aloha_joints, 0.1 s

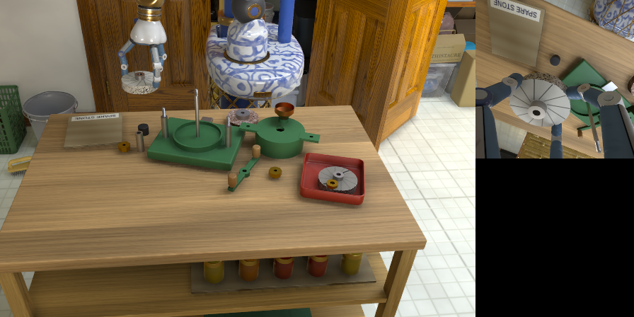R joints 74 21 42 102 -19 53 -107, 424 -306 183, 13 -11 -98, 14 99 -9, 79, tips 0 -59 146, 21 15 143, -48 32 146. Torso joints 523. Base. Camera 1601 -176 761, -80 8 -59, 8 100 2
[1.288, 0.365, 0.729, 1.785, -0.323, 0.924, -1.871, 0.55, 0.000, -0.059, 0.146, 0.021, 0.015, 0.143, -0.048, 0.032, 0.146, 0.523, 0.000, 0.000, 0.000]

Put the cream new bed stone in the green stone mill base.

[1.206, 0.290, 0.766, 1.794, -0.282, 0.980, -1.774, 0.45, 0.000, -0.025, 0.141, 0.016, 0.012, 0.141, -0.017, -0.009, 0.133, 0.523, 0.000, 0.000, 0.000]
